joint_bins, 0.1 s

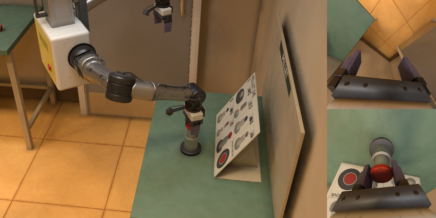R joints 12 108 -32 102 104 -68 11, 351 -616 976, 0 0 -100, 15 99 0, 48. L joints 112 5 -87 81 111 -98 78, 485 -71 1183, 0 0 -100, 0 100 0, 94. Torso joints 302. Camera -431 -1849 2168, 37 71 -60, 89 -46 1

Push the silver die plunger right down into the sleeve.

127 128 127 128 127 129 134 103 128 128 128 128 128 128 128 255 128
